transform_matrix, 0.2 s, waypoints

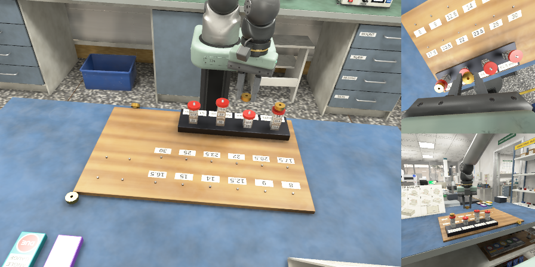R 510 73 145, 7 -1 -100, -31 -95 -1, 27. Base. Camera 1186 -27 579, -76 -2 -65, -6 100 5
matrix: 0.949 -0.307 0.067 0.510 -0.307 -0.952 -0.009 0.073 0.066 -0.012 -0.998 0.145; gripper: 0.027
base: 0.000 0.000 0.000

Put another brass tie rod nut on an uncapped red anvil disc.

matrix: 0.986 -0.155 0.065 0.500 -0.156 -0.988 -0.002 0.091 0.065 -0.008 -0.998 0.109; gripper: 0.000
